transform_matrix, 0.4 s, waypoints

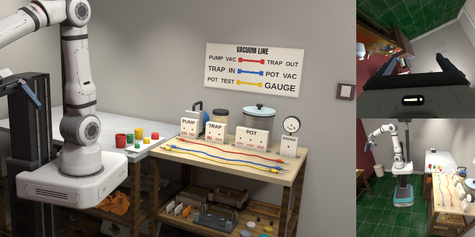R 116 -395 404, 77 -16 -61, 40 88 27, 110. Base. Camera 730 -1128 636, -26 93 -25, 96 27 4
matrix: -0.495 0.395 0.774 0.116 0.449 0.879 -0.162 -0.395 -0.744 0.267 -0.612 0.404; gripper: 0.110
base: 0.000 0.000 0.000

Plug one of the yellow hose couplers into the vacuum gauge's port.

matrix: -0.493 0.395 0.775 0.115 0.447 0.880 -0.164 -0.392 -0.747 0.266 -0.610 0.405
base: 0.022 0.004 0.044
